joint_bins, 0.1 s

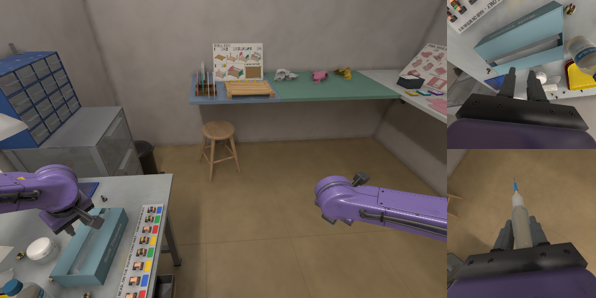R joints 123 66 46 123 -92 -100 -40, 497 -367 147, 39 -46 -80, -76 -64 0, 34. L joints 151 40 10 113 -62 -61 114, 500 374 153, 21 27 -94, -80 60 -1, 27. Torso joints 690. Base. Camera 137 -6 670, 80 -6 -60, -7 -100 0

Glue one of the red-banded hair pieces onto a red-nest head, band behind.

128 128 128 128 128 128 128 90 130 145 131 112 134 122 82 73 129 128 128 128
